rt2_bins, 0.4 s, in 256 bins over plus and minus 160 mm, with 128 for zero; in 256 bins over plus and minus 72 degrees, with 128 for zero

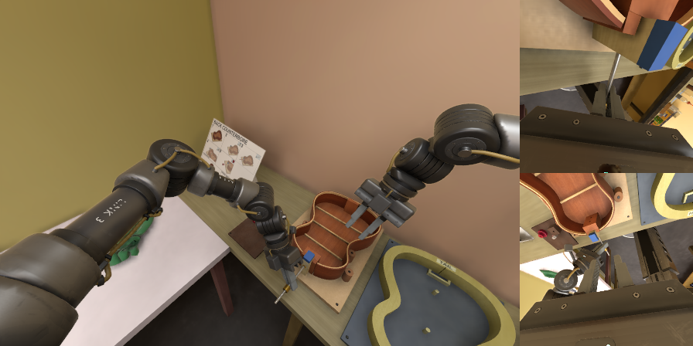R 465 -183 1122, -21 39 -90, -70 -70 -14, 28. L 395 -44 914, -46 -39 -80, -46 -66 59, 5. Base. Camera 135 13 1540, 77 12 -63, 15 -99 0

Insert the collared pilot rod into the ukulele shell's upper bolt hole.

0 128 128 128 128 128 128 190 134 124 128 128 128 128 255 128 128 128
